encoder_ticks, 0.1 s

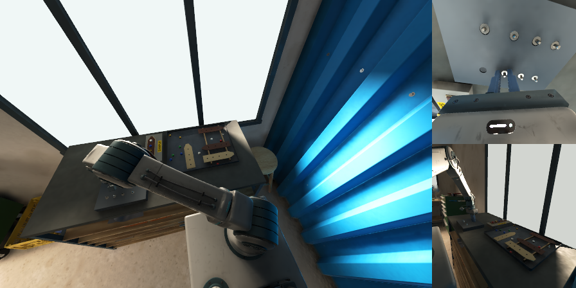R joints -61 60 -11 72 4 40 38, 459 530 44, 17 4 -98, -28 96 0, 15. Torso joints 543. Base. Camera -2 132 770, 62 -15 -77, -24 -97 0
1349,2735,1924,2872,2094,2503,2477,15,543,0,0,2048

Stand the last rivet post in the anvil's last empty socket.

1348,2732,1923,2872,2093,2506,2478,20,543,0,0,2048
